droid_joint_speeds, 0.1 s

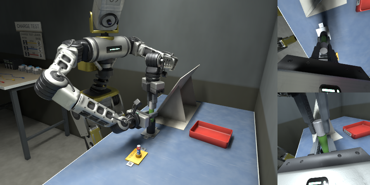R joints 71 51 -115 96 23 41 -144, 408 -61 105, 11 99 -9, 99 -11 0, 23. L joints 75 0 -76 84 73 -102 148, 407 -69 150, 0 0 -100, 93 -36 0, 23. Torso joints 422. Base. Camera 830 -745 489, -56 76 -33, 80 60 2

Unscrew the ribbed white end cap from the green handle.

[0.00, 0.00, 0.00, 0.01, 0.00, -0.01, 0.00, 1.00, -0.02, 0.06, 0.02, 0.10, -0.02, 0.03, 0.06, 0.70, 0.000, 0.000, 0.000, 0.00]
